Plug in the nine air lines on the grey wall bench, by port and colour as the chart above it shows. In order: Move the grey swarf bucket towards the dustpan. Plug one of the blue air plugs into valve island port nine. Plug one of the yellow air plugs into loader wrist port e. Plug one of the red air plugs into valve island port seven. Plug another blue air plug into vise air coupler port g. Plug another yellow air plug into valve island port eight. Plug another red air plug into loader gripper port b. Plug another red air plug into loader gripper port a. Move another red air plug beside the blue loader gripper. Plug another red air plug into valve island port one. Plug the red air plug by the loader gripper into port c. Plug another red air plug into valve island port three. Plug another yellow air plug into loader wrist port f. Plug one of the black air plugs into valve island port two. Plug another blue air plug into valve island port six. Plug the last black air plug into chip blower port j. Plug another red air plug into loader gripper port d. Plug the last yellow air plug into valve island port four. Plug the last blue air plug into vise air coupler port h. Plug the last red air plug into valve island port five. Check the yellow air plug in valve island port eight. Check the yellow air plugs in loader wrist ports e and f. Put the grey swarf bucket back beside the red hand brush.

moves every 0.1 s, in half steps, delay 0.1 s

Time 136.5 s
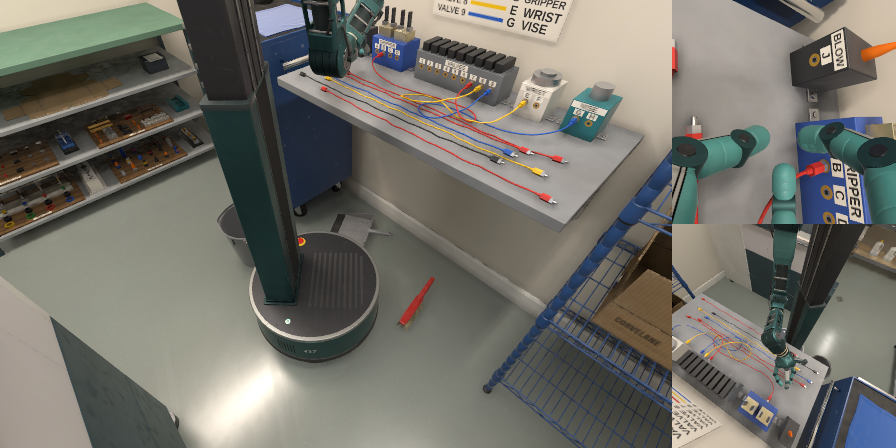C546 R514607564513560579590459517025t500479653i518510652m482510652e495577463

R470504500503446499500
R467504501503446499500
R467504501504446500500
R467504501504446500500
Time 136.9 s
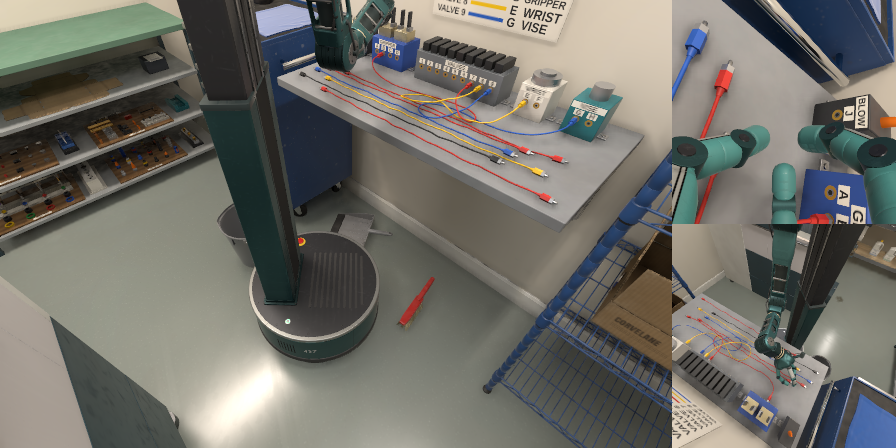C546 R505608564479558579574457552025t500479653i518510652m482510652e500575470

R468506499504448500500
R469508502504450500500
R471514501504454500500
R480528502502468501500
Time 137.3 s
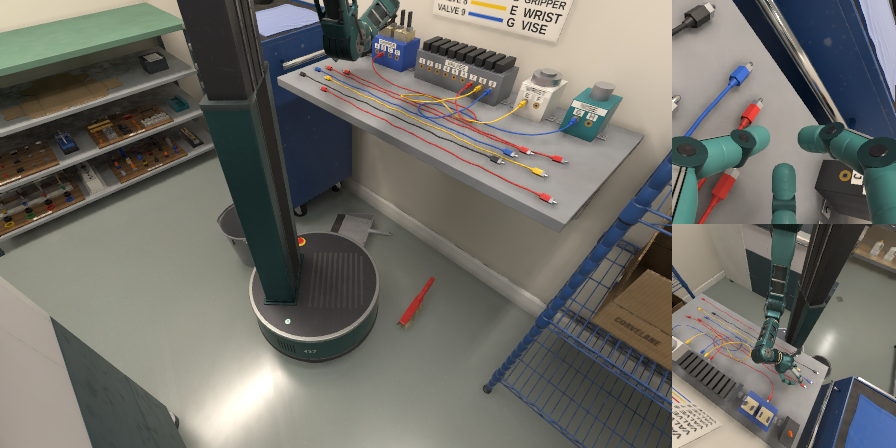C546 R499610564455555570554455571025t500479653i518510652m482510652e503573477

R489540500497484501500
R496530498498494499500
hold
hold
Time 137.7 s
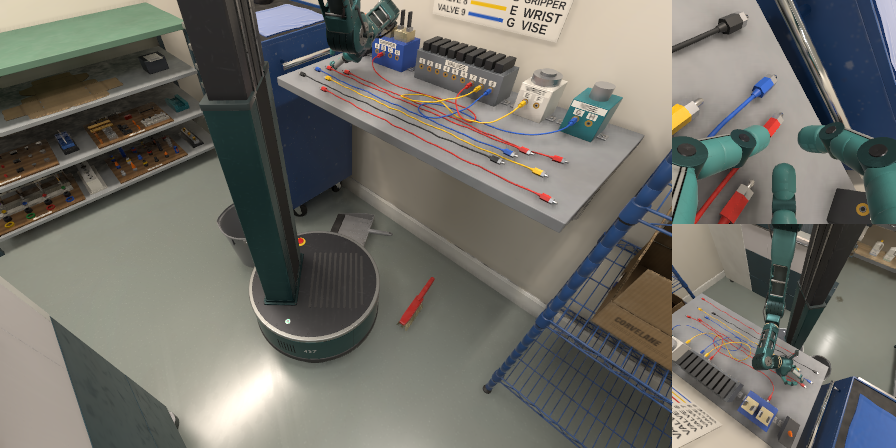C546 R497616564447555564546455577025t500479653i518510652m482510652e506570482

hold
R489512515494500499500
R478524530490500498500
R473532536490500498500
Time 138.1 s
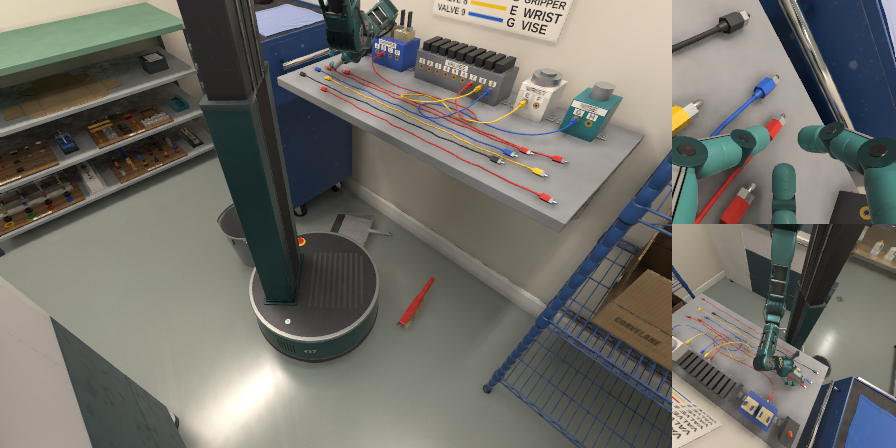C546 R495618567447558562545457578025t500479653i518510652m482510652e506569485

R477534529492498499500
R487532516
R496526505498500499500
R501518498
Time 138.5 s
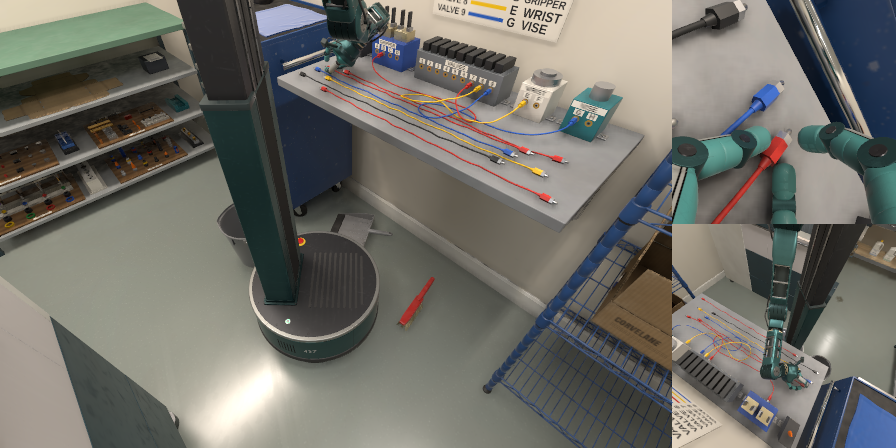C546 R491624571447560560545460580023t500481652i518510652m483510652e506565491

Rt500497501
Rm498501501
Rt500495502m497502502
Rt500498502i498499501m499500502
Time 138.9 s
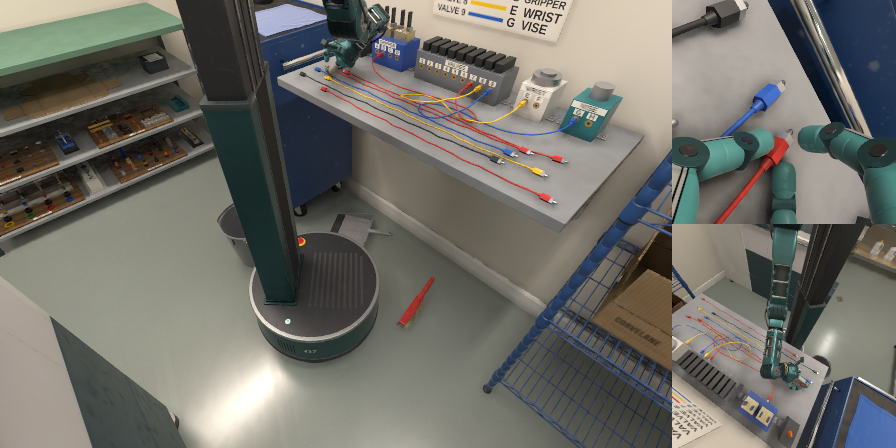C546 R491624571447560560545459580021t500482651i518510652m484509651e506565491

Rt500501502i497498501m502499502
Rt500502501i496498500m502499501
Rt500497502i495497500m500500501
Rt500496501i495497500m498501501
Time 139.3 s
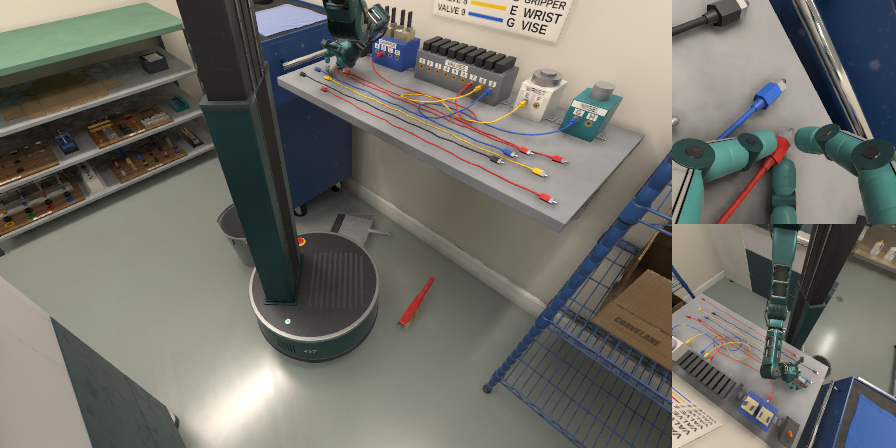C546 R492624571447560560545459580016t500485652i515509653m486508652e506565491

R498512499i495497500m498501500
Ri495497499
Ri495497499
Ri495497500
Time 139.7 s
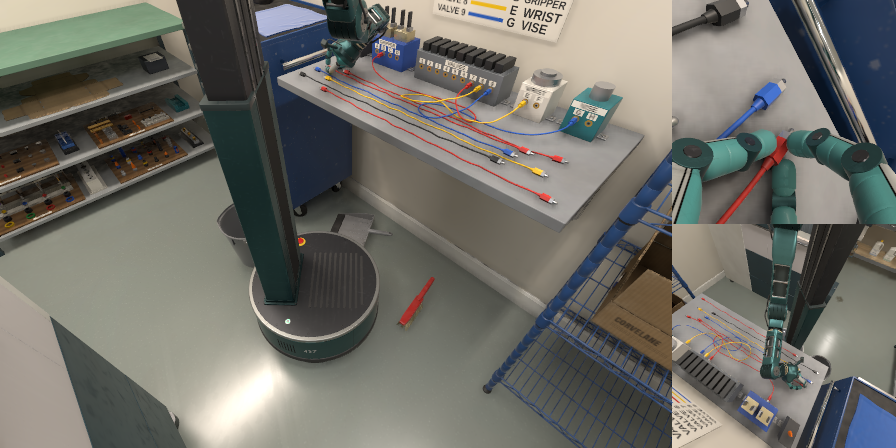C546 R492624571447560560545459580011t500485651i509505652m486508651e506565491

hold
Rt500497502i499500500
Rt500508497i487493491m512493494
Rt500519490i475485478m525486483
Rt500526483i468482468m533481472
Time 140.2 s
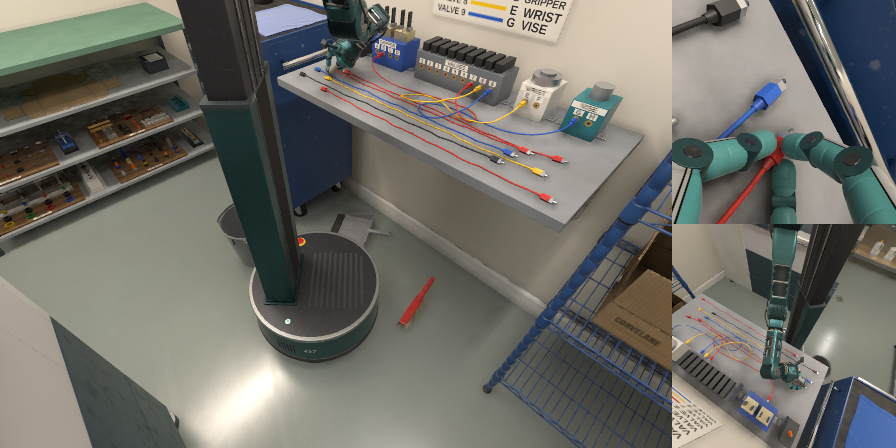C546 R491624571447560560545459580007t500486651i505503652m487507651e506565491

Rt500524484i469482469m530483475
Rt500521486i471483472
hold
hold
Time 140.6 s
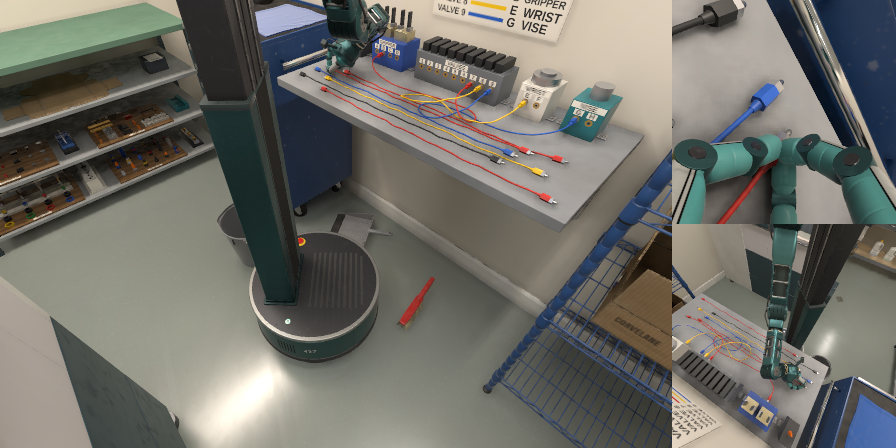C546 R491624571447559560545459579000t500490649i502501649m489506650e506565491

Ri508505505
Ri513507507
Ri517510508
R502512496i507504503
Ri497498498
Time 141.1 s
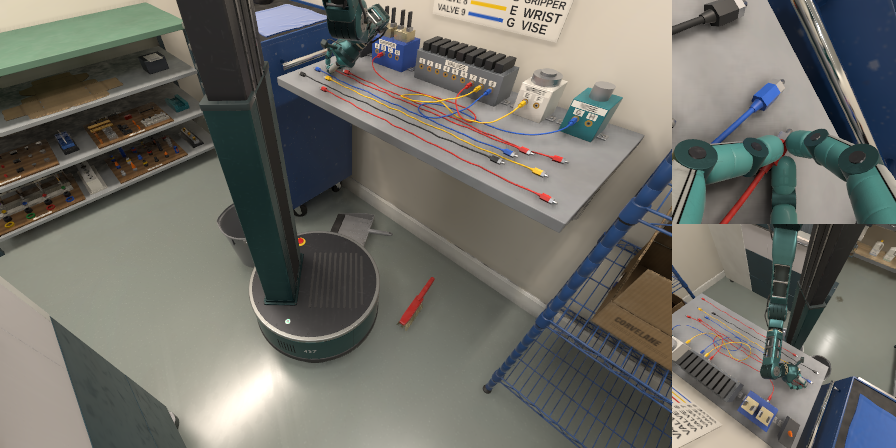C546 R491624571447560560545459580010t500490648i515509656m489506650e506565491

Ri492495496
hold
hold
hold
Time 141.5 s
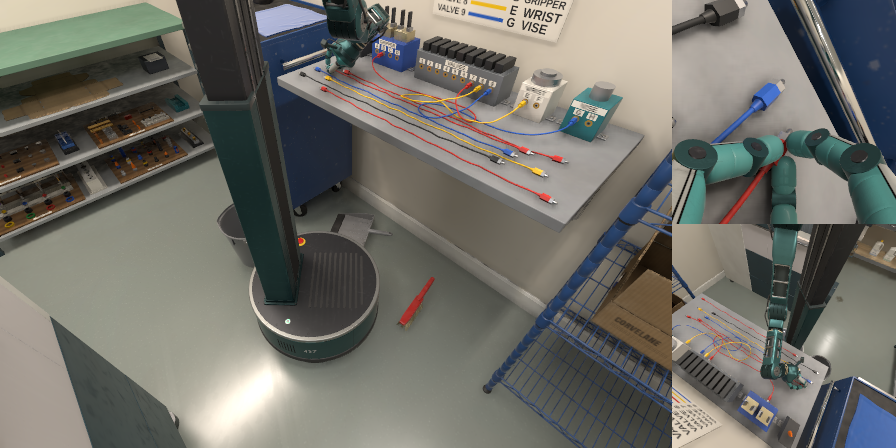C546 R491624571447560560545459580005t500490648i509505652m489506650e506565491

R502490496
R502468496497504501500
R506450502499514502500
R511448500500528500500
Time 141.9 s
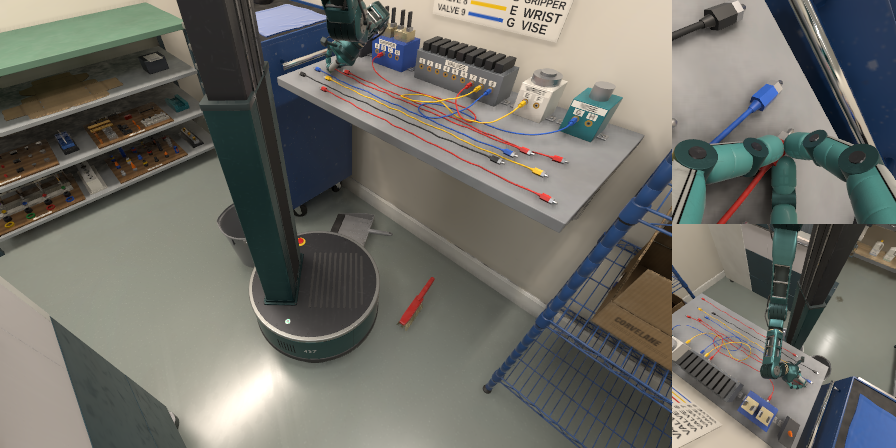C546 R492621571448561560545460580004t500490648i508505652m489506650e505566490

R513454501500542500500
R515462500500550500500
R518468503502554501500
R519470506502554501500
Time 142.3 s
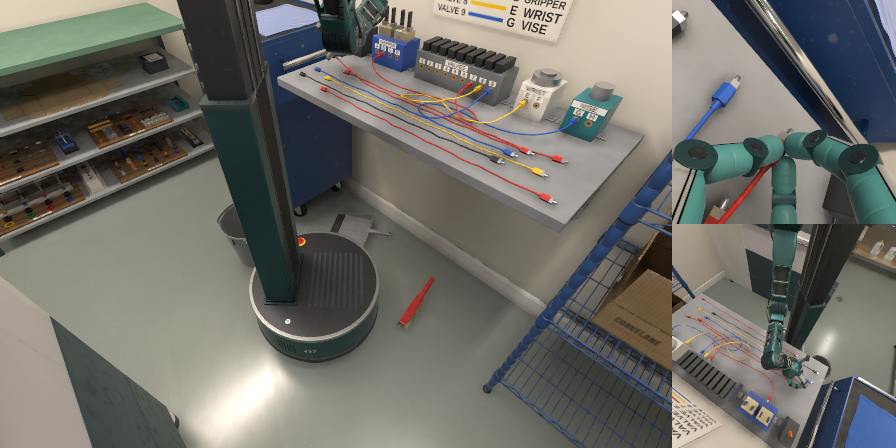C546 R495612571466561571565461565004t500490648i508505652m489506650e502571481

R520472504502554501500
R521476502502554501500
R525486498502554501500
R528494495500554500500
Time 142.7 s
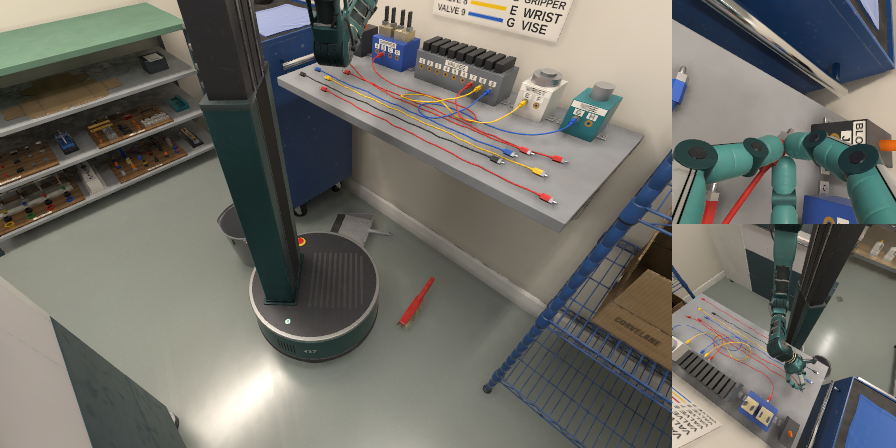C546 R500606573495561579585460536004t500490648i508505652m489506650e497575472

R532500492500554500500
R534502493500554500500
R535506494502554501500
R535506494500554500500
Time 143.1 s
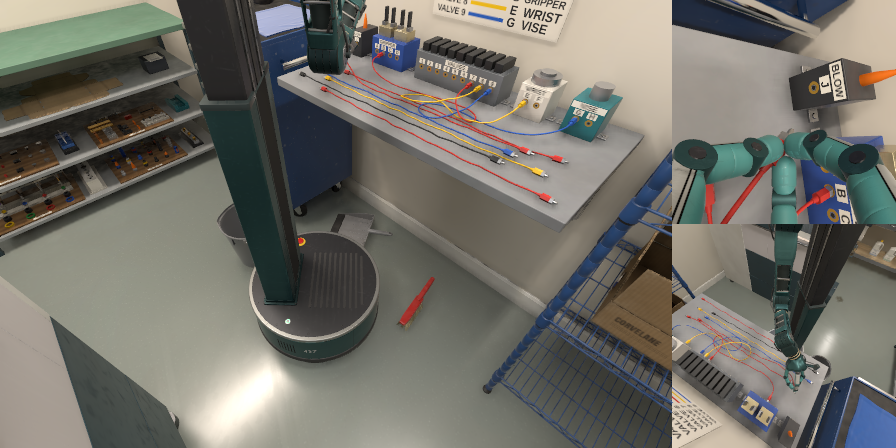C546 R507605571525561575592460501004t500490648i508505652m489506650e493577466

R536510498500550500500
R536514503497544501500
R537520505497538503500
R535522509497532503500
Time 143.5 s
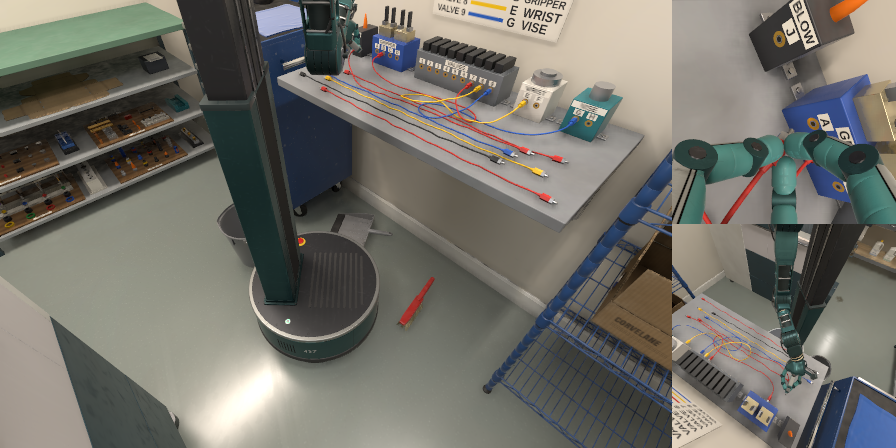C546 R516608571551562560586461467004t500490648i508505652m489506650e492577467

R536524513497526503500
R534522517497520503500
R532518521
R527514523
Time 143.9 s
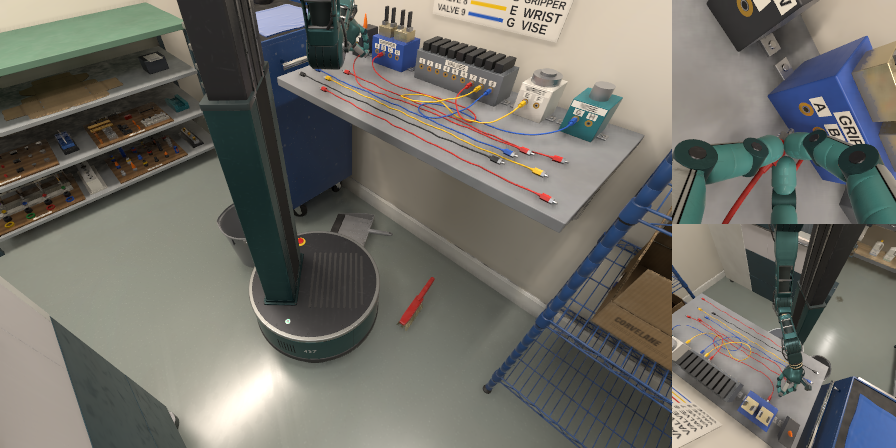C546 R523612573559564549580462454004t500490648i508505652m489506650e493575471

R517508516
R507504505500500500500
hold
hold
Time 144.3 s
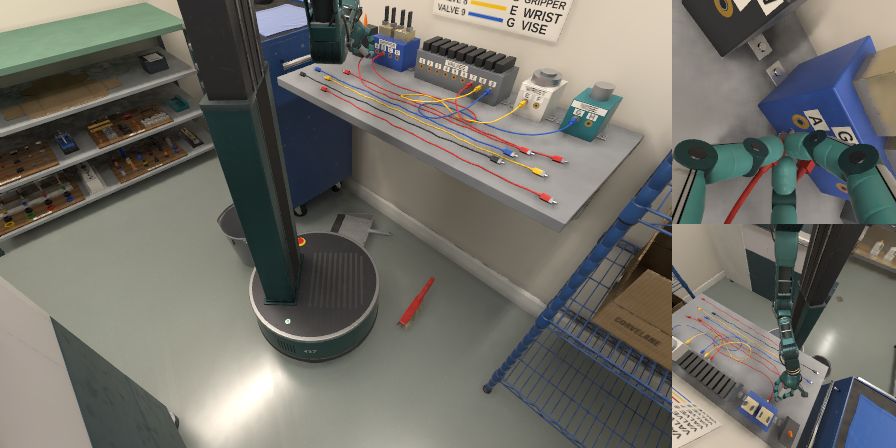C546 R527614576559564548580462453004t500490648i508505652m489506650e494574475

hold
hold
R510500507499500502500
R520500513498500504500
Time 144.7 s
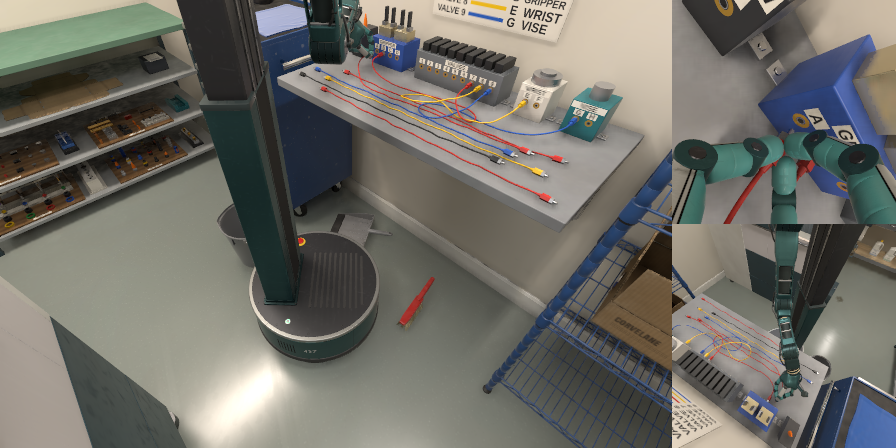C546 R527614576559565548580462453004t500490648i508505652m489506650e494574476

R523498517
R521500518
R523498518
R526496520
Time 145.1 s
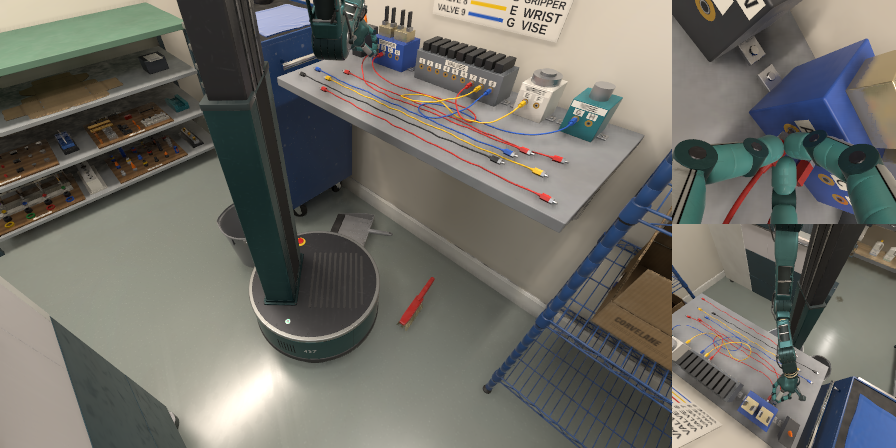C546 R530615578558566547580463454004t500490648i508505652m489506650e496573479

R526496520
R523498518501502498500
R513500510
R507500503i502501501
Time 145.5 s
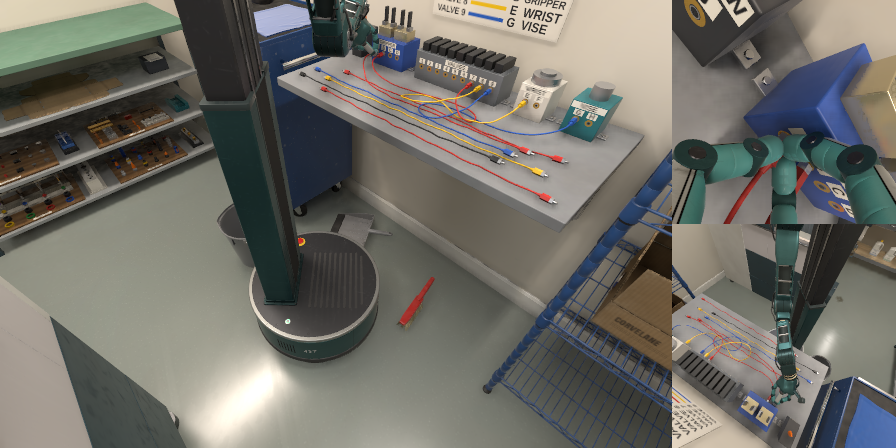C546 R531614580558567547580463454003t500490648i506503651m489506650e497572481

R503502499i503502502
R498502495i504503502
Ri505503502
Ri505503502
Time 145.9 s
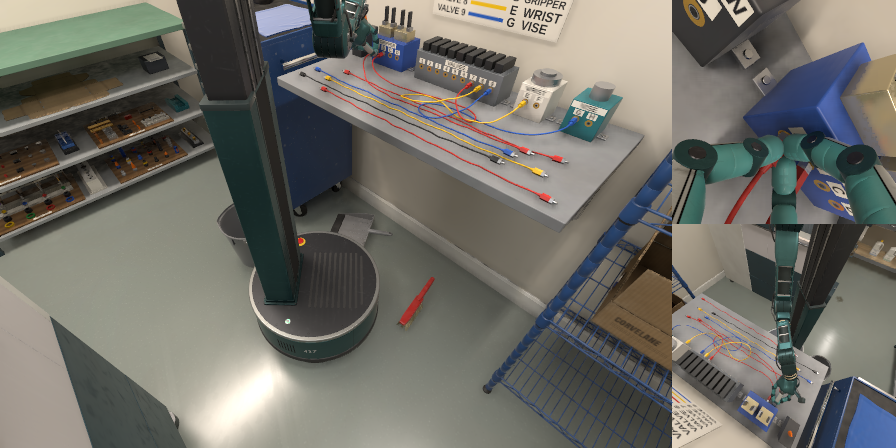C546 R531614579559566547580462453003t500490648i507504652m489506650e496573480

R497500497
hold
hold
R497500497t500515491i499500500m523487483
R495500496t500505497m508495495
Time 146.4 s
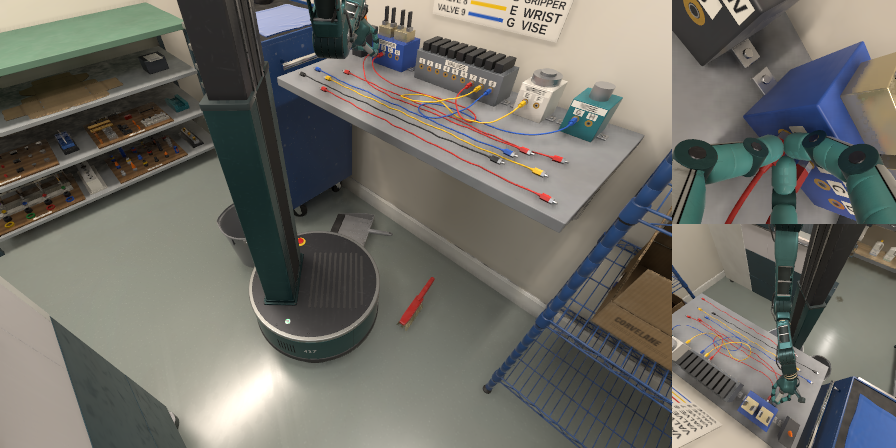C546 R531614579559566547580462453004t500490648i508504652m490506650e496573479

R496500494t500499500i501500500m499500500
R494498493
R488488488
R481476483500498500500
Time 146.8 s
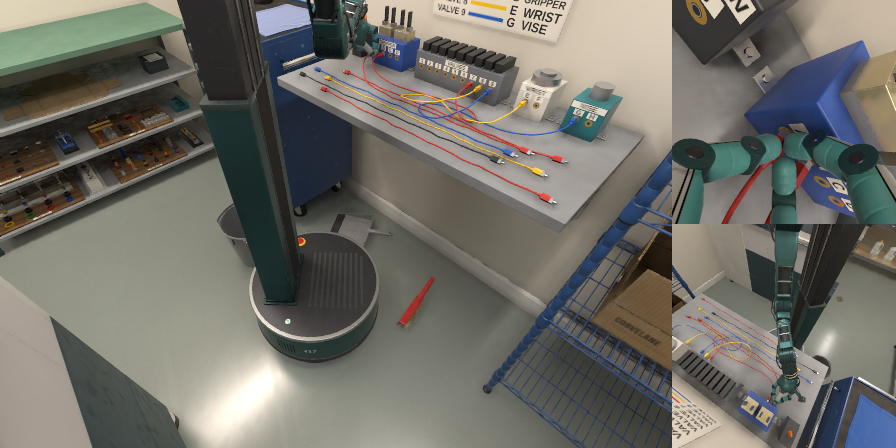C546 R530614579559566547580462453006t500489649i508505652m488507650e496573479

R471462470503490497500
R463460460504480495500t500498502i506503500m499500501
R467476460503466493500t500497503m498501502
R480492465503456493500t500496503
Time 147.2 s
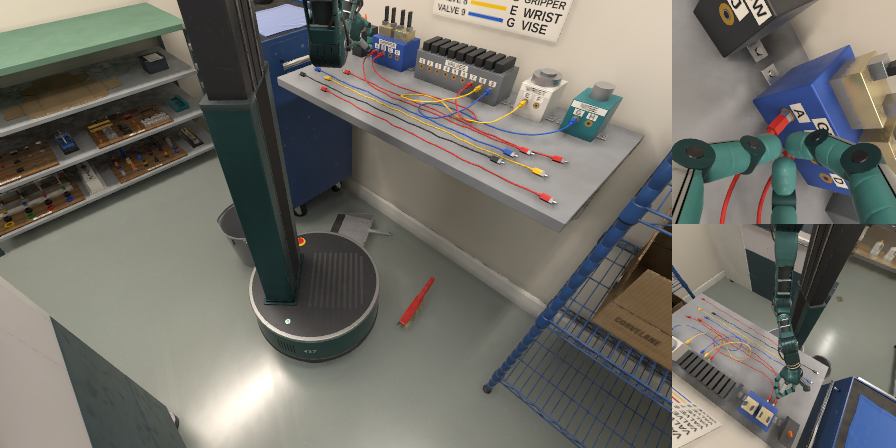C546 R524607572555564554583462460008t500488649i510506652m488507651e494575472

R489504471504450491500t500497502m498501501
R492506473504450491500
R493506475506450492500t500498501
R493504475508448492500
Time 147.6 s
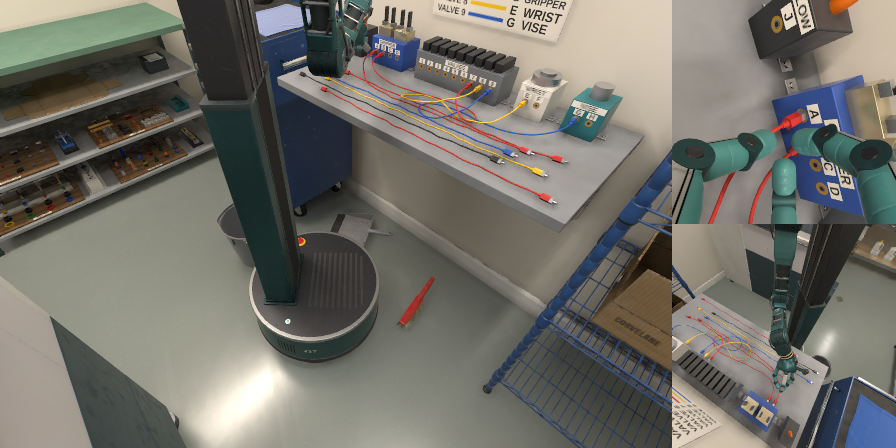C546 R521607566537559572590457490015t500485652i514508652m486508652e494577463

R493504475508448492500
R493506475507448494500
R492506477509450495500
R492506477509450495500
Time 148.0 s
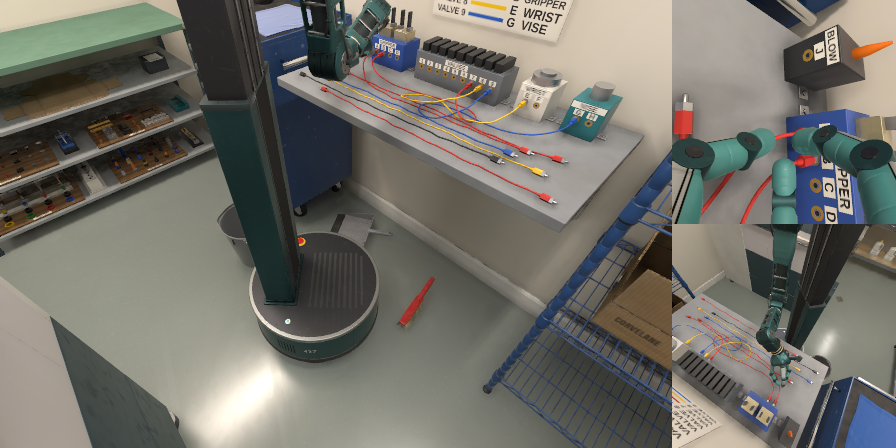C546 R519608562510554584586453520016t500483652i514508652m486508652e495578460

R492504479509448495500
R494504480508448497500
R494506478509450500500
R494506478509450500500
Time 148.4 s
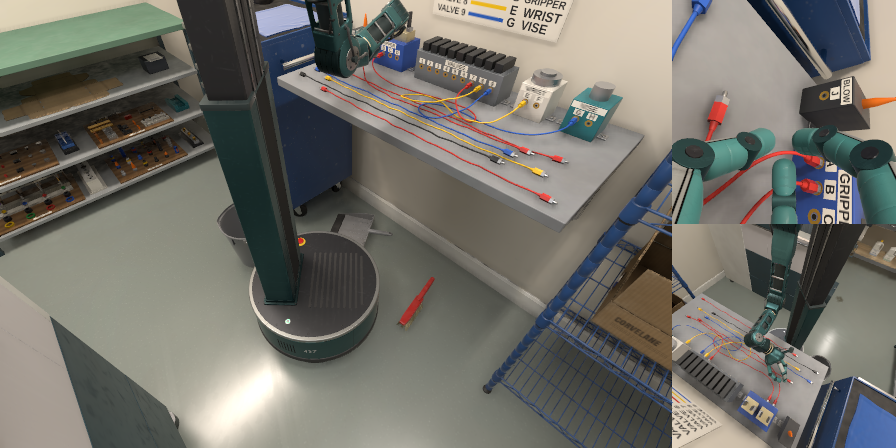C546 R516609556477547585571448548016t500483652i514508652m486508652e501576464

R494508480509450500500
R494514484509456500500
R496530489506470501500
R498540495503484499500
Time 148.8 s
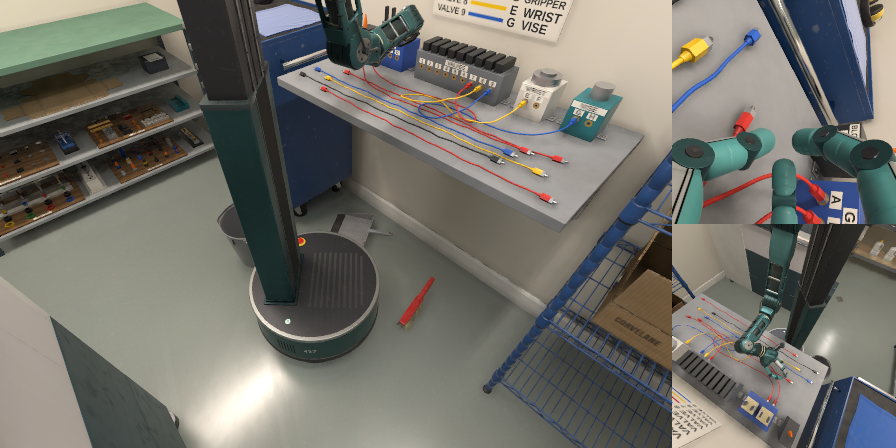C546 R514611553453542578555445563016t500483652i514508652m486508652e506574469

R499530497
hold
hold
hold
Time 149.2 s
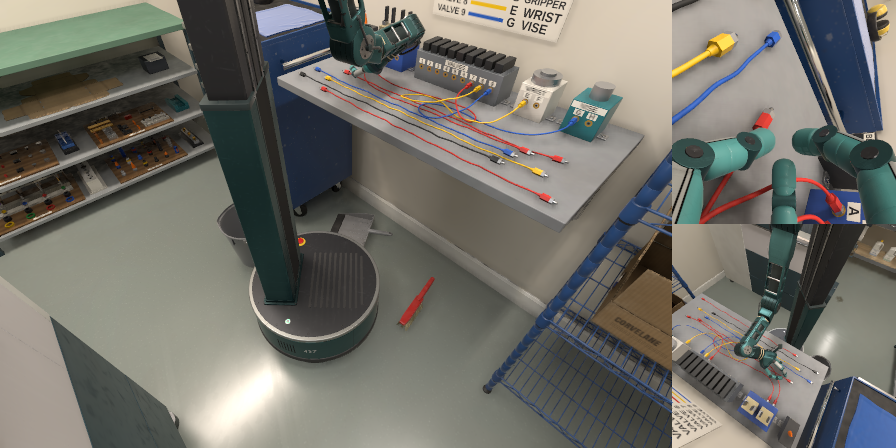C546 R514616552450542576552444565016t500483652i514508652m486508652e508573471

R492506509492498499500t500495500i504503500m496502500
R485512520483494499500
R478516530475490498500
R477520534471490496500t500499500
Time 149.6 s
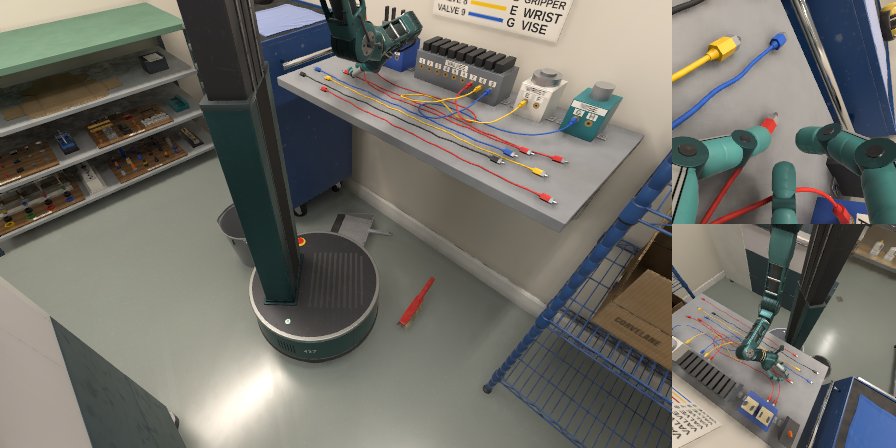C546 R512618555449548571550449570023t500479652i517510652m483510652e509572474

R478522530474492495500
R482524523480494496500
R491524511
R497524503496498498500
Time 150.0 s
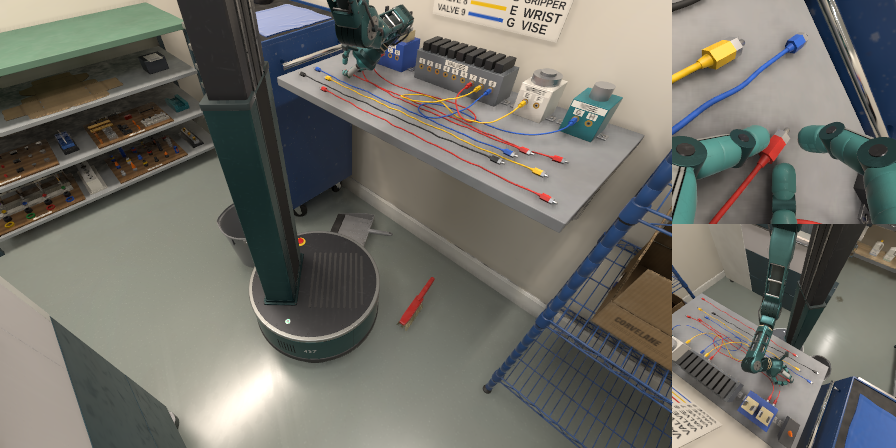C546 R507623560446560559544460580025t500480652i518510652m482510652e512567486

hold
R501514498m498501501
R501514498t500495502
Rm497502502
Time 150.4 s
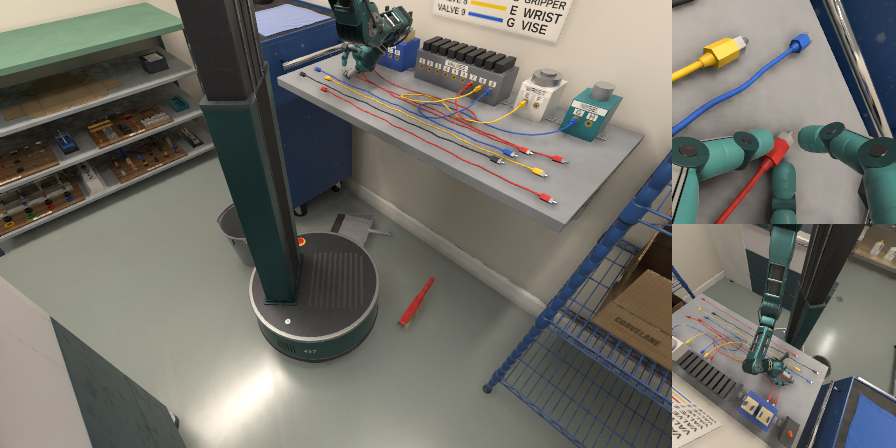C546 R507624560446560559544460581022t500482651i518510652m484509651e512566486

Rt500498502i498499500m499501502
Rt500501502i496498501m501499502
Rm502499501
Ri496498500m503499501
Rt500496501i495497500m498501501
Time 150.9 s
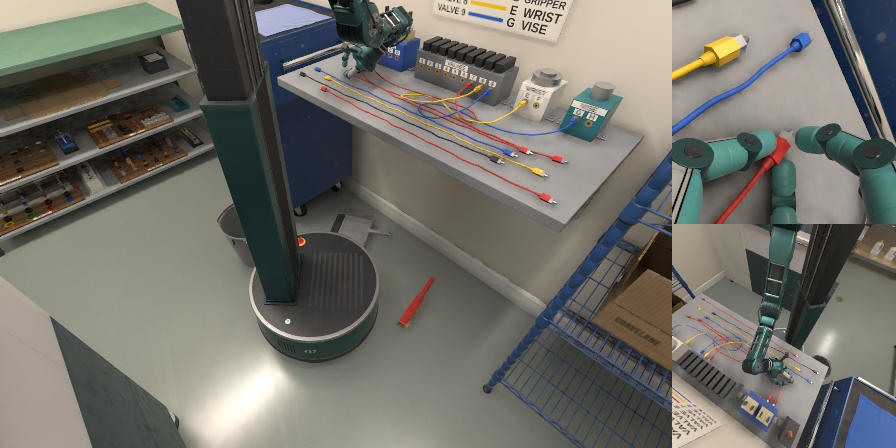C546 R507624560446560559544460580016t500485652i515509653m486508652e512566486

Ri495497500
Ri495497500
Ri495497499
Ri495497500
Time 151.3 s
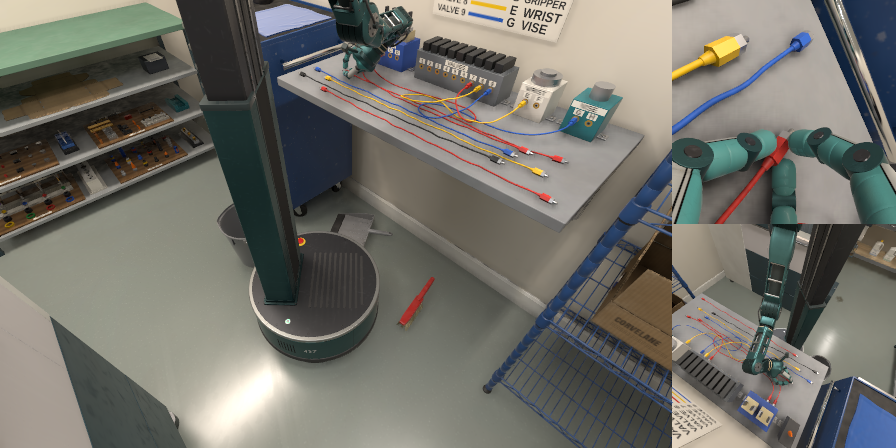C546 R507624560446560559544460580012t500485651i510506653m486508652e512566486

Ri495497500
Ri495497500
Rt500497501i498499499m499501501
Rt500508496i485491489m513493493
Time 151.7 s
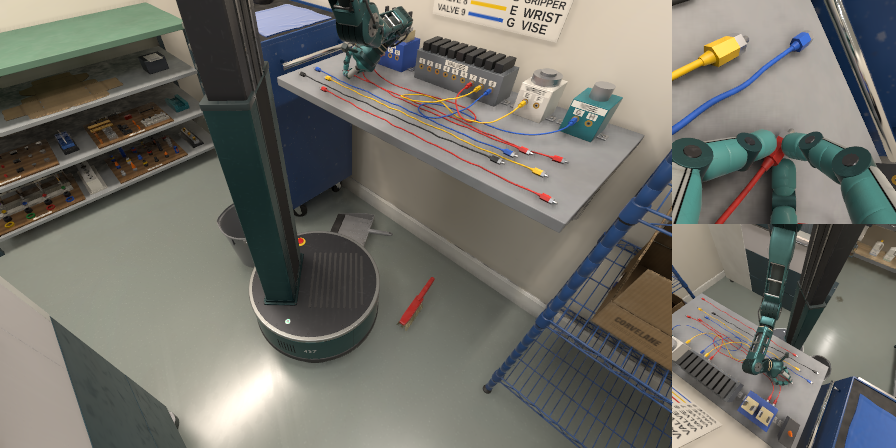C546 R507624560446560559544460580009t500484651i506503654m486508652e512566486

Rt500507497i487492490m511494494
Rt500504499i491495494m507496497
Rt500502500i492495495m504497498
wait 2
R499508497i494496496m504498498
R502502496500502500500t500498500i501501498m500500499
R508494491506502501500t500495501i510506500m496502501
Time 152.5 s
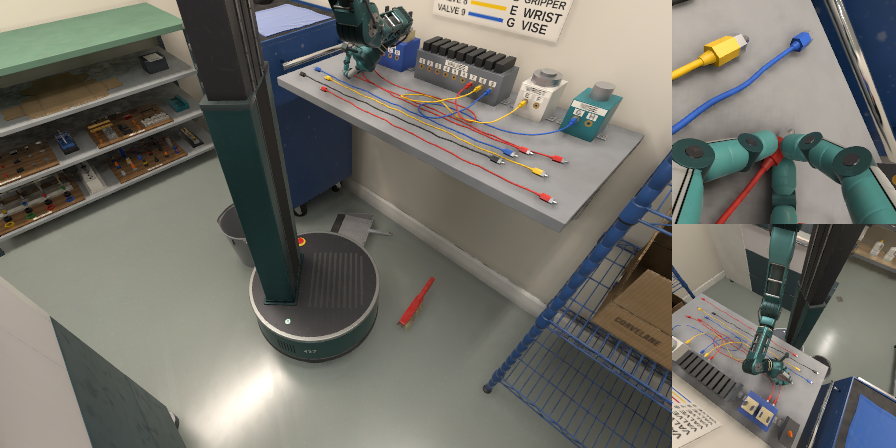C546 R507624560446560559544460580007t500485651i505503652m487507651e512566486

R516486483514502504500t500494502i513508501m495503502
R525474474524502506500t500494502m494503502
R530468467530502506500t500497501m497502501
R528472471529502504500t500499500
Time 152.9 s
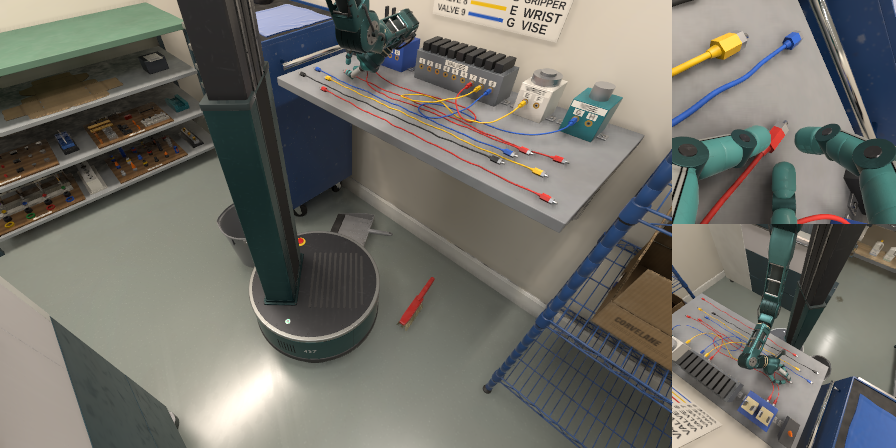C546 R512619556446549568546450573025t500478653i517510653m482511653e512570478

R520478478523502503500
R511488490514502504500
hold
hold
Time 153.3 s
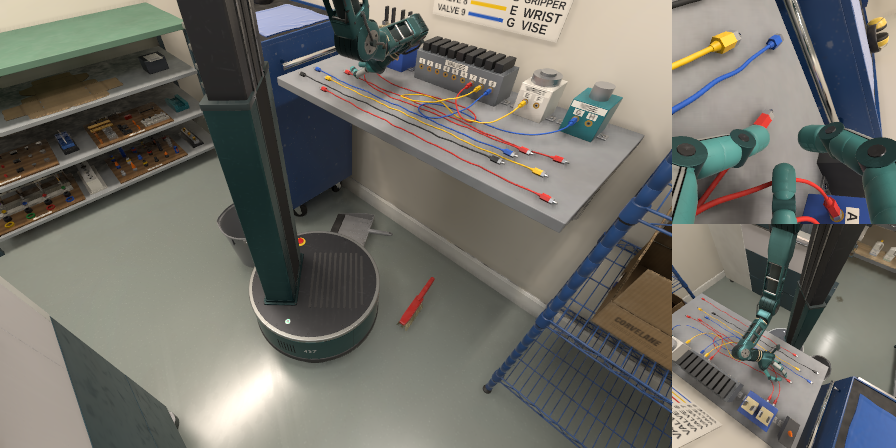C546 R515616553446540574548443567026t500479653i518510653m482511653e511572474

hold
R491504511488500497500t500503500i497498500m503498500
R480510520478500495500t500506500i495497500m505497500
R472514529470500494500
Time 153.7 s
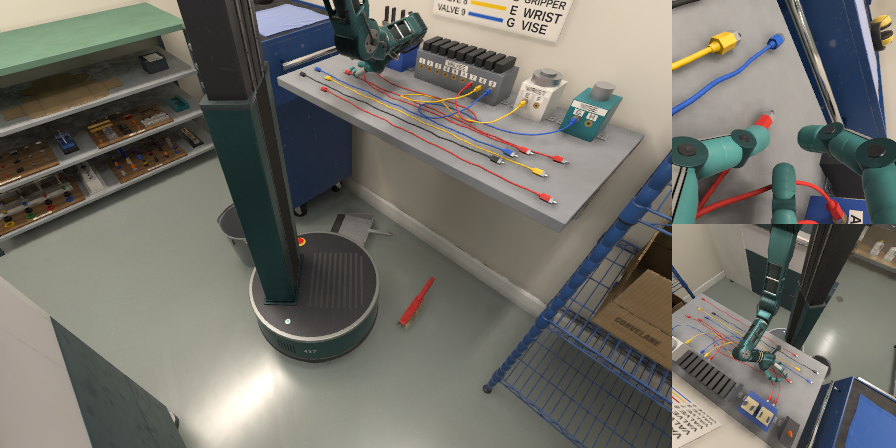C546 R514617554446544572548446569023t500480653i517510653m483510653e511571475

R469518530467500495500t500504499i495497498m505497498
R476522525474500495500t500511495i486492492m514492492
R486526513484500497500t500501500i499500500m501500500
R494528504
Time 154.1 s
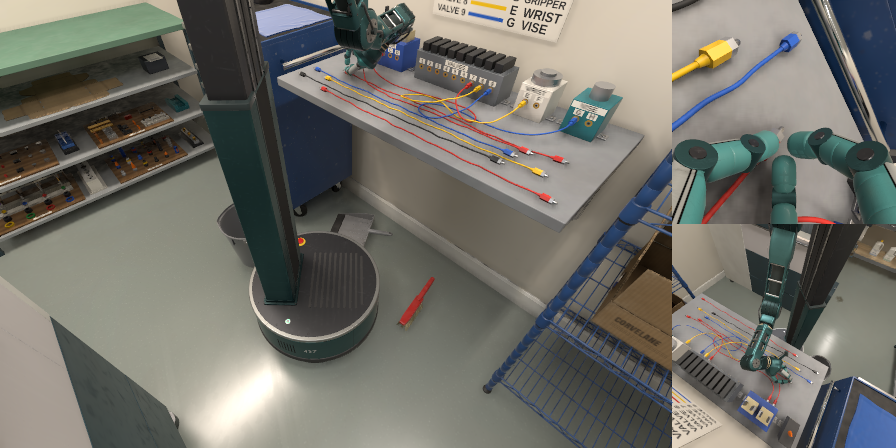C546 R508622560448560561546460579001t500490650i507504649m493504649e511568484

R500524500498500499500
R497522497t500497501m492505505
R497522497t500498501m490506506
Rm488507507
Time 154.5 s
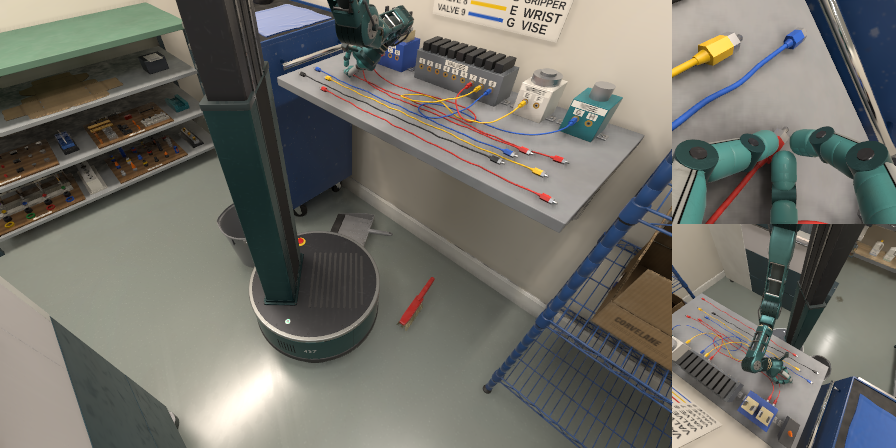C546 R508623560448559561546459579006t500486652i512507652m495503648e512567485

Rm486508508
Rm484509508
R495518496m483510509
R497514497m481511509
Rm479512510
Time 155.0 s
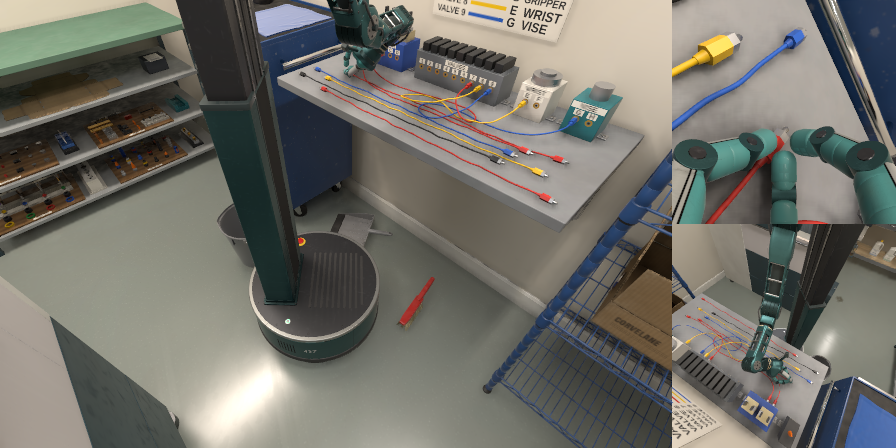C546 R508623560448559561546459579007t500485653i512507652m495503648e512567485

Rm478513510
Rm476514510
R497516497m475515511
R500514496t500498500i503501500m471517510
R504506491504502502500t500494500i506503500m466519509
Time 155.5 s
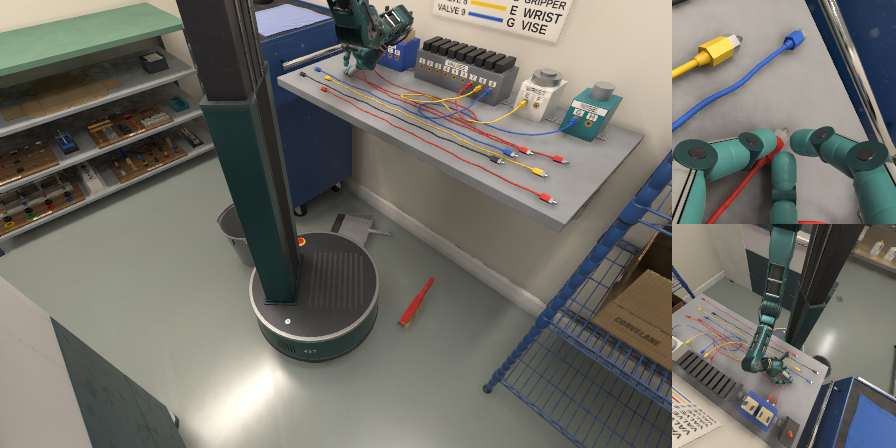C546 R508622560448559561546459579009t500484653i512507652m493504649e512567485

R508498482510502502500m471517506
R522480475523502503500m489506500
R532474466530502506500m496502499
R531474468530502506500m506497497
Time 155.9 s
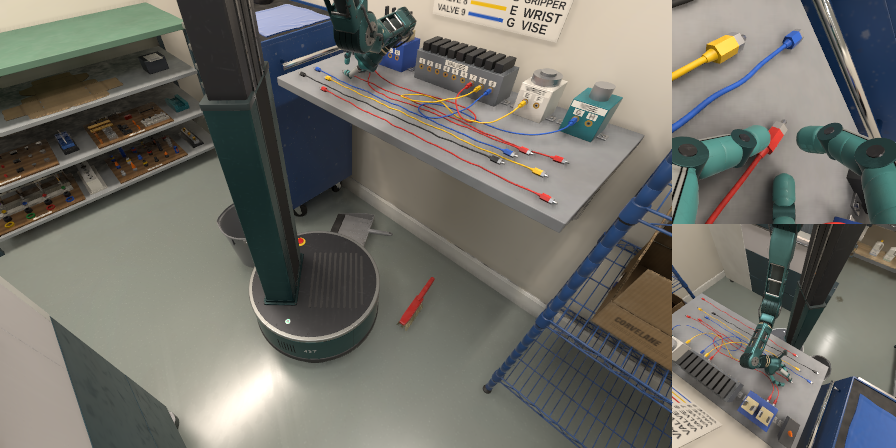C546 R510621557448554566547454575037t500479653i517510652m467519657e511570479

R524478475523504503500m512493497
R512488488513502501500m512493497
hold
R499500502502500501500
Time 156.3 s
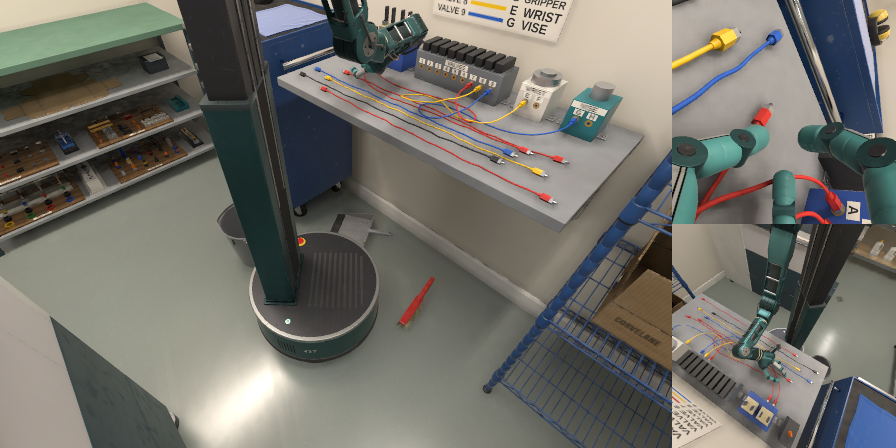C546 R515616552448541575550444566030t500478653i518510652m477514654e510572473

hold
Rm501499500
hold
hold
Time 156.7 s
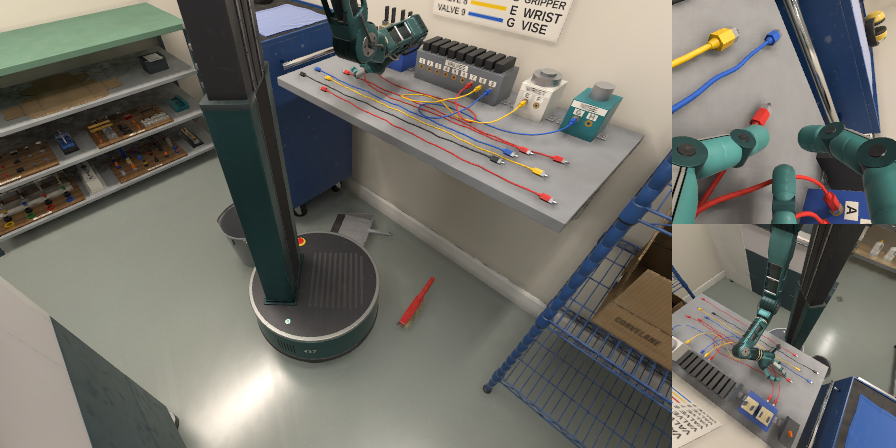C546 R515616553448540575550443565026t500478653i518510652m481511653e510572472

R498500499
hold
hold
hold
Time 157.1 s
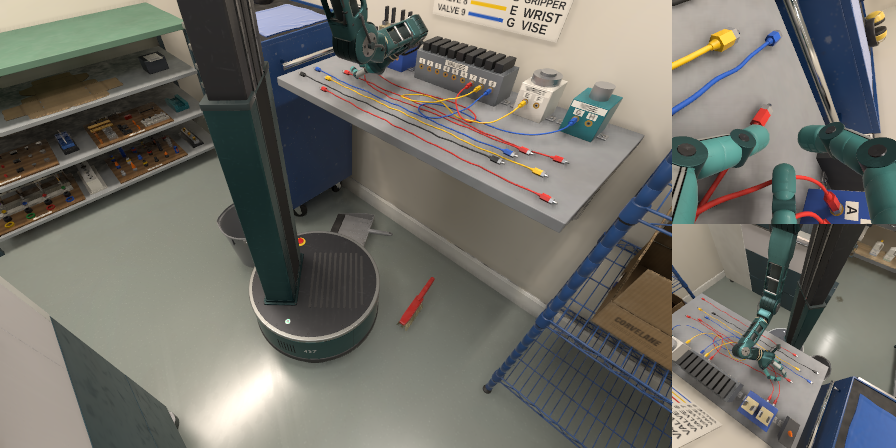C546 R515616552448540575550443565026t500478653i518510652m481511653e510573472

R490504509490496498500
R479508517482494497500
R470510529472494494500
R466514533468496493500
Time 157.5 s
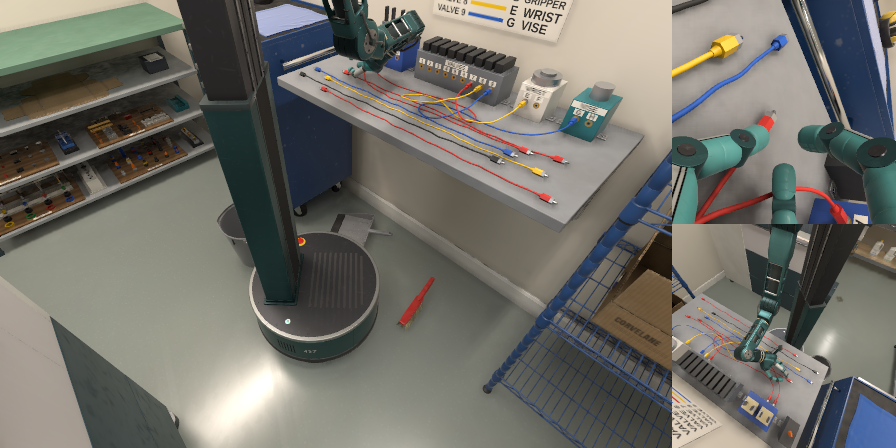C546 R512617554447547570547448571026t500478653i518510652m481511653e510572475

R472518529472494494500
R483520519481494498500
R499516513491496500500
R511512509
